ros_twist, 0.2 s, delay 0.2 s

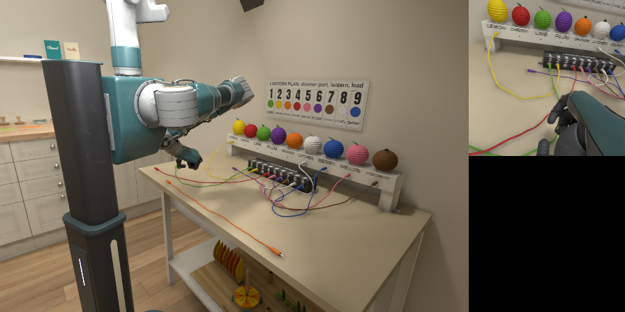R 357 54 87, 32 32 -89, 77 -64 4, 14, tips 18 26 106, 17 67 108, 7 43 74, -10 40 66, -21 39 59. Base. Camera -415 -600 442, 84 47 -29, 49 -87 2

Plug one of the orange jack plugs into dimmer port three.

twist: {linear: {x: -0.070, y: 0.136, z: -0.101}, angular: {x: 0.04, y: 0.05, z: 0.60}}
gripper: {position: 0.014}
thumb: {thumb_x: 0.000, thumb_y: 0.000, thumb_z: 0.000}
index: {index_x: 0.000, index_y: 0.000, index_z: 0.000}
middle: {middle_x: 0.000, middle_y: 0.000, middle_z: 0.000}
ring: {ring_x: 0.000, ring_y: 0.000, ring_z: 0.000}
little: {little_x: 0.000, little_y: 0.000, little_z: 0.000}
cmd_vel: {linear: {x: 0.000, y: 0.000}, angular: {z: 0.00}}
